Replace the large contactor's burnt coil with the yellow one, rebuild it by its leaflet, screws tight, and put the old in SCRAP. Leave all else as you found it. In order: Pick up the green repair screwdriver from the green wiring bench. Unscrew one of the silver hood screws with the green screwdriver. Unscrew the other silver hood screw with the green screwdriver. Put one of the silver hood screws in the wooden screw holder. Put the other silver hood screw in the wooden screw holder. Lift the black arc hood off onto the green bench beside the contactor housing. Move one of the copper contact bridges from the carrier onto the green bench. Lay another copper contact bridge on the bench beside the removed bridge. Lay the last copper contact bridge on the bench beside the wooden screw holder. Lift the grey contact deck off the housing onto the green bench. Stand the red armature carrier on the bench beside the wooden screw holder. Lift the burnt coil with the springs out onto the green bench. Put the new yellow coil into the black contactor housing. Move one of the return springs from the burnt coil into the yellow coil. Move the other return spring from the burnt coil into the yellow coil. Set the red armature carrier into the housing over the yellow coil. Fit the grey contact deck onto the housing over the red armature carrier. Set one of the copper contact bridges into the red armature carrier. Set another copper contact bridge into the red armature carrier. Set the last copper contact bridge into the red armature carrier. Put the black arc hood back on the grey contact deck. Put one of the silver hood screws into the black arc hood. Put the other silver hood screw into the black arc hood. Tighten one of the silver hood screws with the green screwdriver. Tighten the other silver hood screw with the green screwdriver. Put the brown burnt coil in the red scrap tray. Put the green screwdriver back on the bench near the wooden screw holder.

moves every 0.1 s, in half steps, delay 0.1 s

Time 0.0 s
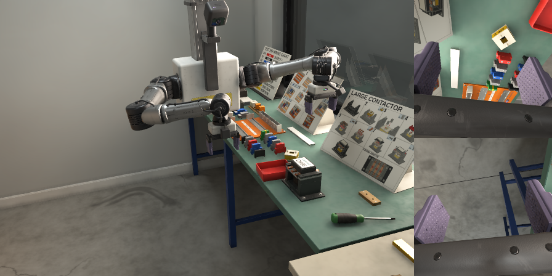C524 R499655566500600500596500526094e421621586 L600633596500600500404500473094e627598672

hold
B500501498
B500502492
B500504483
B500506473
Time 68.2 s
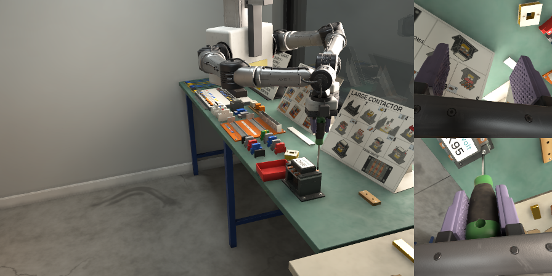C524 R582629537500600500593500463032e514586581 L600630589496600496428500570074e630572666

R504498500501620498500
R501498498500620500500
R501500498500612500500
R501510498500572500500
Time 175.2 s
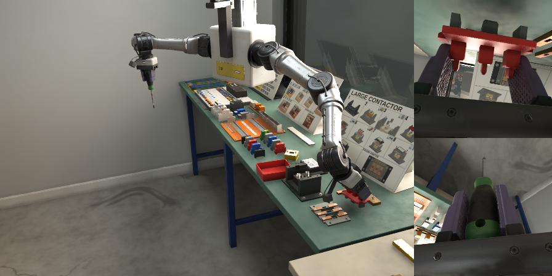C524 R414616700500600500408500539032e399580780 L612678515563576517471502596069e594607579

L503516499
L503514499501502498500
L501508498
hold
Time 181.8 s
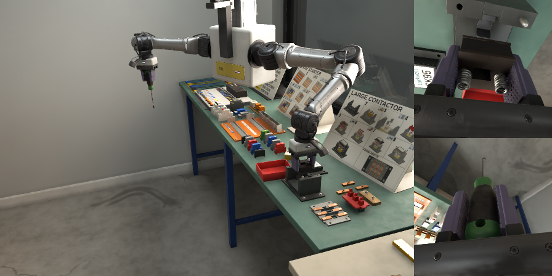C524 R414616700500600500408500539032e399580780 L572666547500600500403500474052e626584597

L562484528e543478547
L582512538
L584534541
L579554539
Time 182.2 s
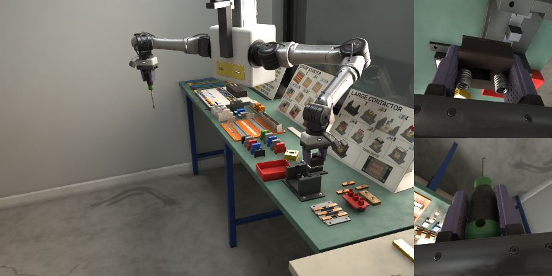C524 R414616700500600500408500539032e399580780 L588667554500600500403500474052e634579606

L569568531
L550574521
L529574513
L512558506
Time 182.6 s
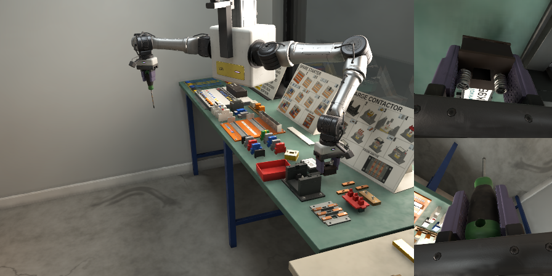C524 R414616700500600500408500539032e399580780 L599683559500600500403500474052e634580606

L504538502
L501518498
L501504498
hold
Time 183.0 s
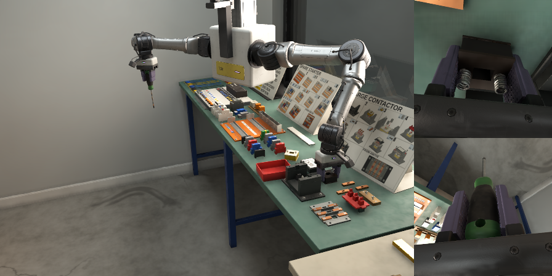C524 R414616700500600500408500539032e399580780 L600689559500600500403500474052e632581603

hold
L500500500500500500510
hold
hold
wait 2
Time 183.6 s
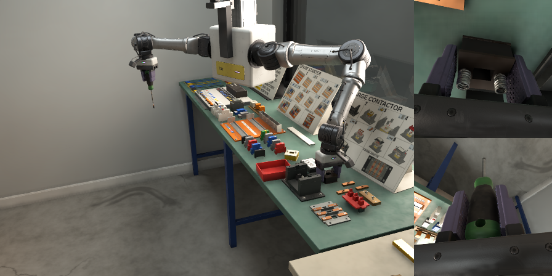C524 R414616700500600500408500539032e399580780 L600689559500600500403500474062e632581603

hold
R500496500 L500496500
R500484500e500484500 L500484500e504488505
R500466500e500466500 L500468500e503472504
R500454500e500458500 L500454500e503460504
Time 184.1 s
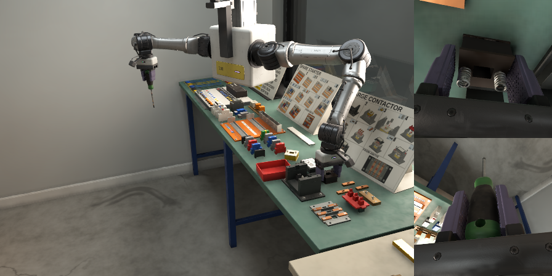C524 R414612700500600500408500539032e399577780 L600685559500600500403500474062e633578604

R500452500e500458500 L498452499e504458505
R500450500e500454500 L500452500e503456504
R500458500e500458500 L500458500e500458500
R498460499e500460500 L500462500e498458499
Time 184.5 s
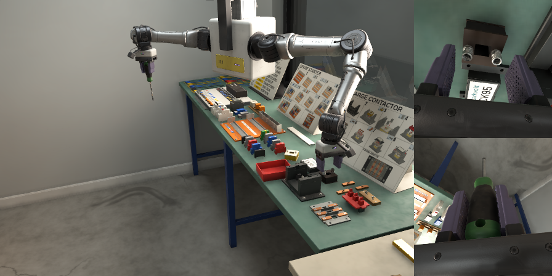C524 R414602700500600500408500539032e399567780 L600674559500600500403500474062e633569605

R500464500e500464500 L500466500e498464499
R500468500e500468500 L500468500e500468500
R500468500e500468500 L500468500e500468500
R500476500e500470500 L500476500e497472496
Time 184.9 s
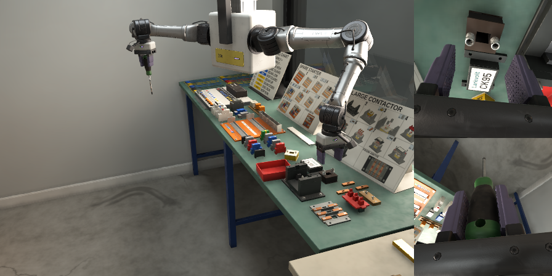C524 R414595700500600500408500539032e399560780 L600668559500600500403500474062e633562605

Re500482500 Le495482493
R500498500
hold
hold
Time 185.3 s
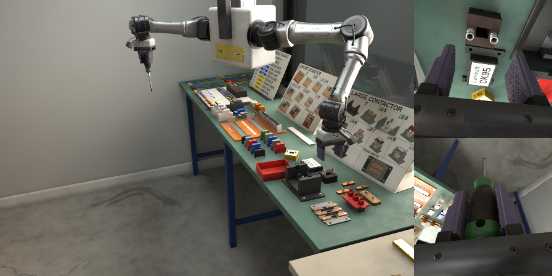C524 R414593700500600500408500539032e399558780 L600666559500600500403500474062e632559604

hold
L492498516500506500506
L483500534500514500500
L473500552500522500500
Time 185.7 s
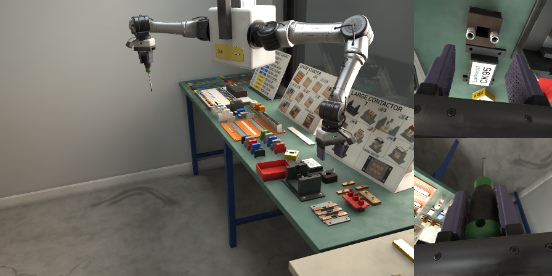C524 R414593700500600500408500539032e399558780 L598666563500600500402500479062e633559604

L464500565500528500500
L460502576500532500500
L458504582500534500500e507496508
L459504584500534500500
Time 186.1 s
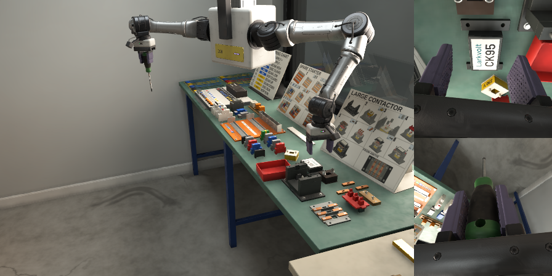C524 R414593700500600500408500539032e399557780 L591666576501600500400501498068e634557606

L457504583500534500500
L457508583502536501500
L458512582502536501500
L460514576502532501500
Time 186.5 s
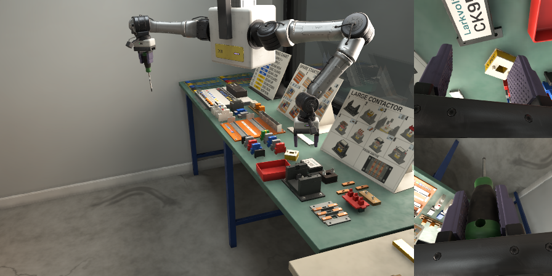C524 R414593700500600500408500539032e399557780 L583668595500600500403500525068e632558604

L466516566500526500500
L476520546500518500500
L486522527500512500500
L494514511
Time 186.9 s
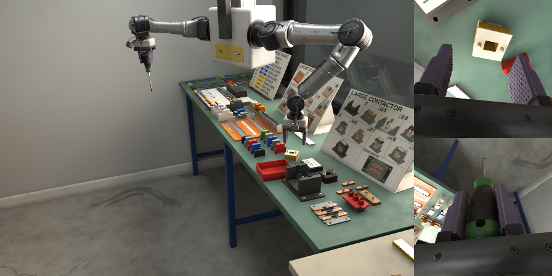C524 R414593700500600500408500539032e399557780 L576672607500600500409500541068e628563599

hold
hold
hold
hold
L494522499
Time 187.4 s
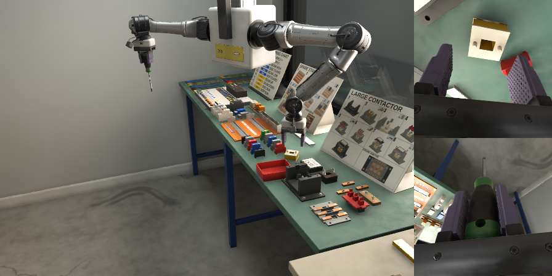C524 R414593700500600500408500539032e399557780 L576673608500600500409500542068e627564598

L488544498502502501500
L486554497
L492552498
L498546499
